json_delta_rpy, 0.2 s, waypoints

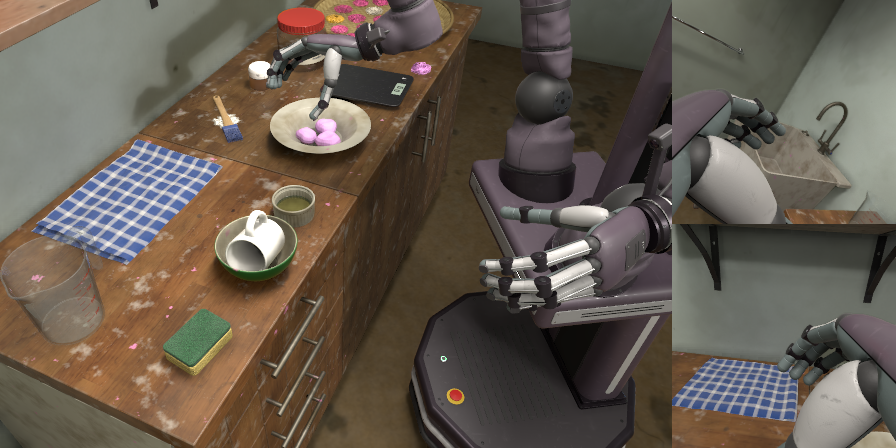R 601 -91 244, 60 27 -75, 70 -63 33, 84, tips 15 -7 140, 21 91 141, 4 92 141, -12 92 136, -27 95 121. L 398 388 325, 86 -41 -31, -48 -85 -20, 114, tips 15 24 137, 21 -109 141, 4 -109 141, -13 -110 136, -28 -111 118. Camera 643 817 772, -10 -73 -68, -99 13 0

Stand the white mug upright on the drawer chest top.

{"right": {"position": {"x": 24.5, "y": 47.2, "z": -23.9}, "rotation": {"roll": -8.5, "pitch": 7.8, "yaw": 1.4}, "thumb": {"thumb_x": 0.2, "thumb_y": -0.3, "thumb_z": 0.2}, "index": {"index_x": 0.0, "index_y": -0.1, "index_z": 0.0}, "middle": {"middle_x": 0.0, "middle_y": 0.3, "middle_z": 0.0}, "ring": {"ring_x": -0.1, "ring_y": 0.1, "ring_z": 0.0}, "little": {"little_x": 0.2, "little_y": 0.5, "little_z": 0.0}}, "left": {"position": {"x": 0.2, "y": 0.2, "z": 0.0}, "rotation": {"roll": 0.0, "pitch": 0.0, "yaw": -0.1}}}
